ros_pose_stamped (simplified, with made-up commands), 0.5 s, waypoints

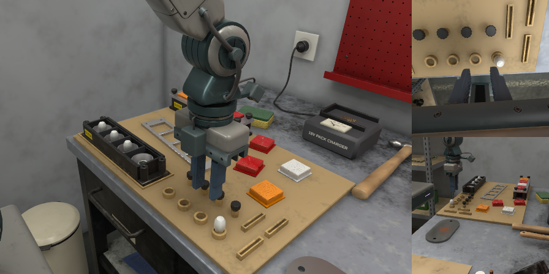R 405 -10 93, 0 0 -100, 7 -100 0, 28. Base. Camera 109 -321 415, 60 65 -48, 75 -66 5
pose: {position: {x: 0.4054, y: -0.0102, z: 0.0933}, orientation: {x: 0.999, y: 0.034, z: 0.000, w: 0.001}}
gripper: {position: 0.0283}
base: {forward: 0.0000, left: 0.0000, turn_left: 0.000}

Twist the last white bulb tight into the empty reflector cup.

pose: {position: {x: 0.4053, y: -0.0452, z: 0.0710}, orientation: {x: 0.995, y: 0.100, z: 0.001, w: 0.004}}
